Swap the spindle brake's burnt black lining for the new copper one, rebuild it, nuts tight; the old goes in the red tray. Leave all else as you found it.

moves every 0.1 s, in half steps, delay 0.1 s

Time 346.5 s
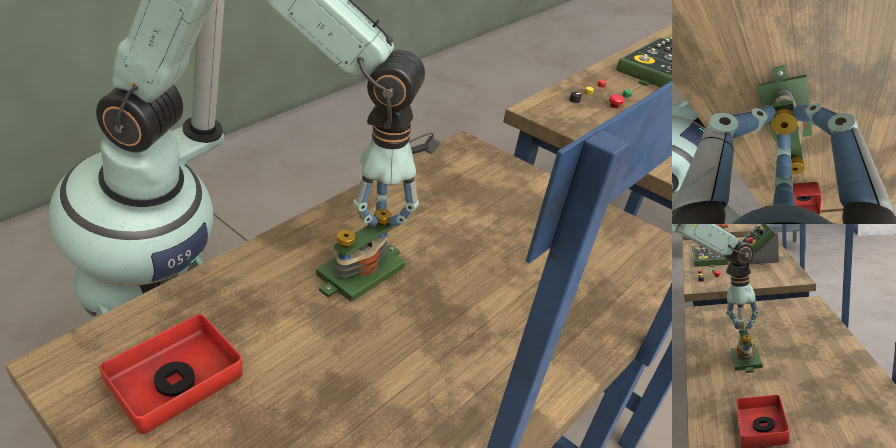C538 R529676477500600500493500400024t500480646i518510646m483510646e457572504

R500500500501610498500
R500500500501610498500
R500500500500608500500
R500500500502610501500t500508496i489495495m509494495
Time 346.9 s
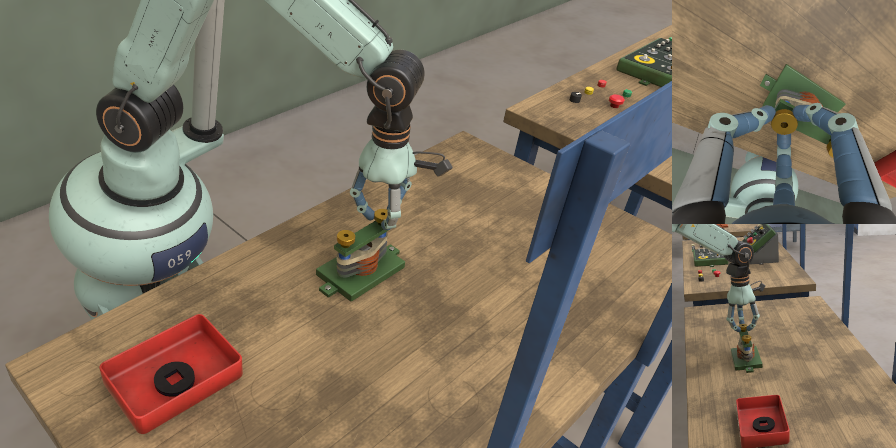C538 R529676477500600500421500438024t500480646i518510646m483510646e456572504

R500500500502610501500t500503499i496498499m503498499
R500500500500596500500t500499500i501501500m499500500
R500500500498516499500t500497500i503502500m497501500
R500500500500434500500t500496500i503502500m497502500
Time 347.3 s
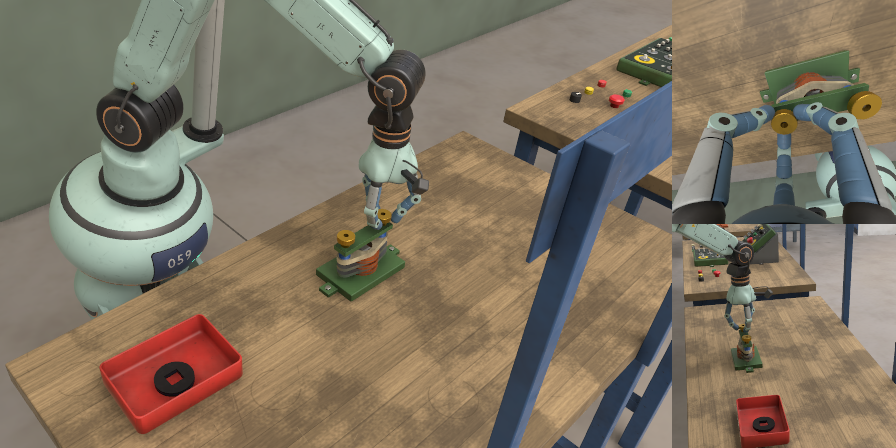C538 R529676477500600500400500503027t500479647i519510647m482511646e457572504

R500500500500398500500
R500500500500392500500m499501500
R500500500499390502500t500499500m499500500
R500500500497390500500m499500500
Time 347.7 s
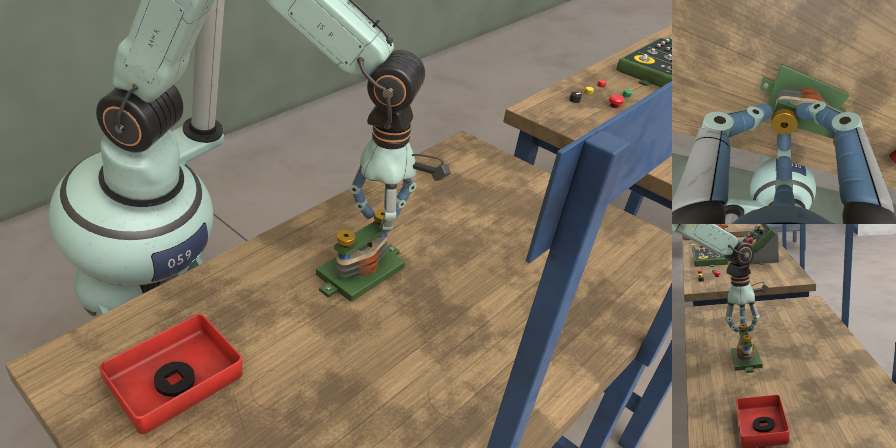C538 R529676477500600500425500434033t500475647i522512647m479512646e457572504

R500500500500390500500
R500500500500390500500
R500500500500390500500
R500500500500390500500
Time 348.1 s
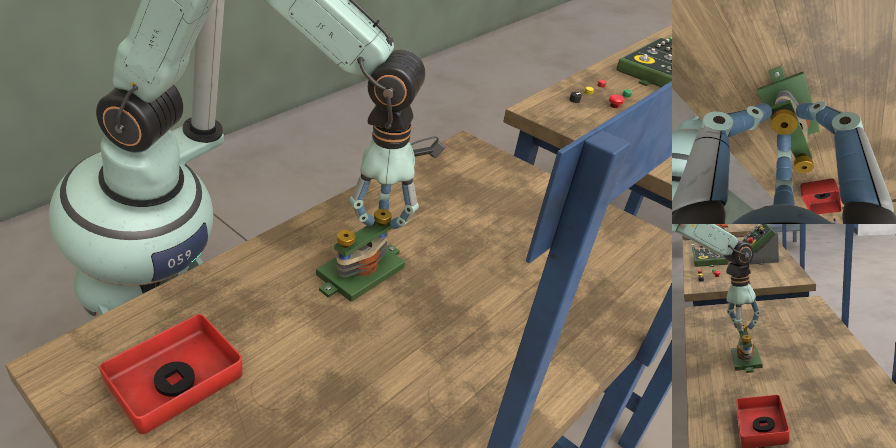C538 R529676477500600499498499400034t500475647i522512647m479512646e457572504

R500500500500392500500
R500500500500392500500
R500500500500392500500
R500500500498390499500
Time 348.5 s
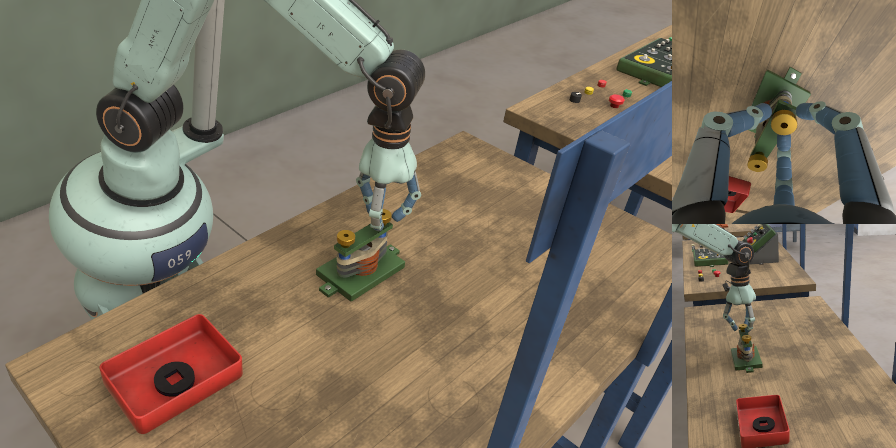C538 R529676477500600500572500431034t500475647i522512647m479512646e457572504

R500500500497390500500
R500500500499392502500
R500500500500392500500
R500500500500390500500
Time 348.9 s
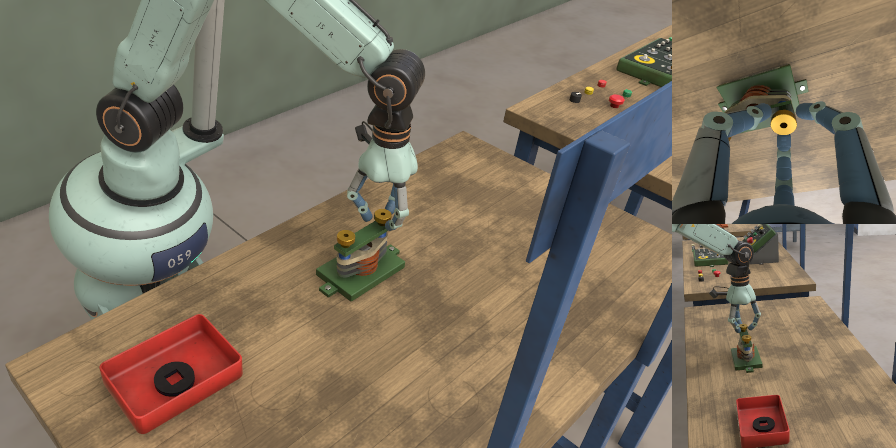C538 R529676477500600500600500506034t500475647i522512647m479512646e457572504

R500500500499390502500
R500500500499390502500
R500500500500390500500
R500500500498392499500
